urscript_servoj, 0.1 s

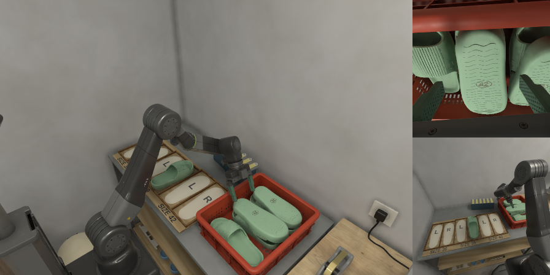R joints -4 47 78 -32 66 -70, 613 -122 158, -8 -49 -87, 100 -1 -9, 101. Torso joints 486. Base. Camera -20 -688 1034, 51 65 -56, 78 -63 -3
servoj([-0.0749, 0.8259, 1.3609, -0.5562, 1.1525, -1.2269])
rq_move(21)
set_torso([0.486])
set_base([0.000, 0.000, 0.0000])

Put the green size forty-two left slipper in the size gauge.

servoj([-0.0758, 0.8336, 1.3657, -0.5633, 1.1440, -1.2220])
set_base([0.000, 0.000, -0.0002])
